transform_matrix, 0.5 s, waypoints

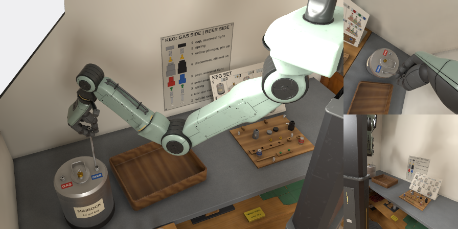R 650 252 1215, -8 -41 -91, 71 61 -34, 0, tips 20 51 148, 31 65 150, 8 62 150, -13 50 73. Base. Camera -234 819 2115, 51 -58 -64, -76 -64 -3
matrix: -0.697 0.712 -0.082 0.650 0.675 0.614 -0.410 0.252 -0.242 -0.341 -0.908 1.215; gripper: 0.000; thumb: 0.020 0.051 0.148; index: 0.031 0.065 0.150; middle: 0.008 0.062 0.150; ring: -0.013 0.050 0.073
base: 0.000 0.000 0.000

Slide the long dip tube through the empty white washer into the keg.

matrix: -0.697 0.712 -0.082 0.646 0.675 0.614 -0.410 0.252 -0.241 -0.341 -0.908 1.213; thumb: 0.019 0.051 0.148; index: 0.031 0.064 0.149; middle: 0.008 0.061 0.149; ring: -0.013 0.050 0.072
